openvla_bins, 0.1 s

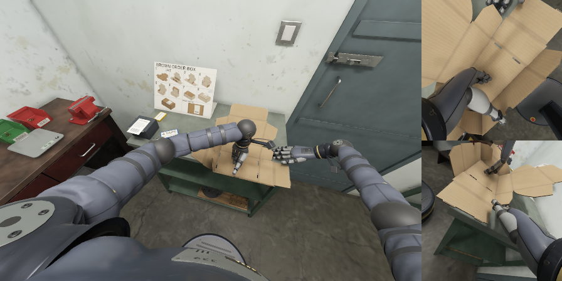R 413 124 738, -10 60 79, -92 -35 15, 26, tips 55 104 74, 23 136 105, 4 153 102, -18 145 98, -40 121 88. L 124 128 657, -30 92 26, -37 14 -92, 96, tips 15 12 123, 19 -98 126, 4 -99 126, -13 -103 123, -28 -104 102. Base. Head 15 50. Camera 1473, 0 -64 -77

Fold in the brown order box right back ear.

125 132 121 128 128 128 75 128 128 128 128 129 127 128 128 128 128 128 128 128 128 128 128 128 128 128 128 128 254 128 128 128 128 127 127 128 126 128 128 127 128 128 128 128 128 128 128 128 128
